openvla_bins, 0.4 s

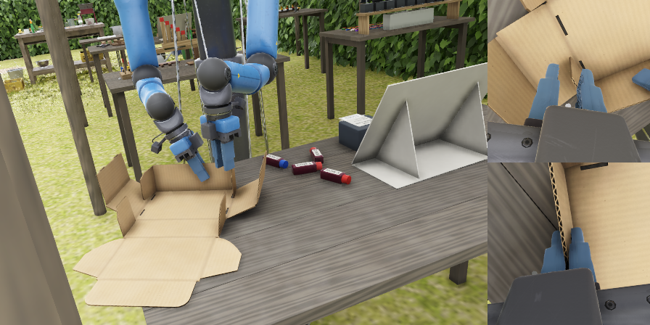R -111 35 1209, 51 83 23, -15 35 -93, 7. L -48 2 1077, 10 92 38, -69 -21 70, 22. Base. Camera 536, -11 -92 -39

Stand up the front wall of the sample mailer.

128 128 128 132 127 128 0 124 153 83 142 235 171 180 128 128 128
